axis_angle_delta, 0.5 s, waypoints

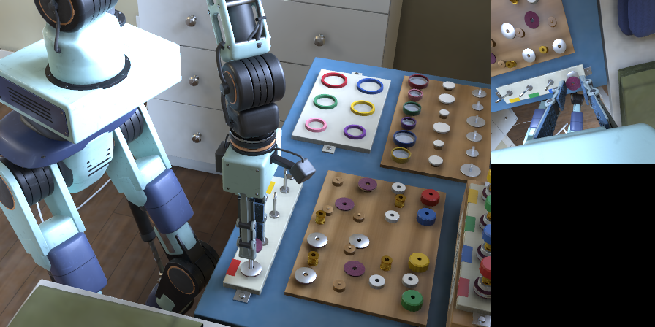R 451 -62 89, 0 0 -100, 36 -93 0, 33. Base. Camera 949 -699 873, -49 61 -62, 78 63 0

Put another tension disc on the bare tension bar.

position: -0.1 0.0 -2.4; gripper: 2.1
base: 0.0 0.0 0.0
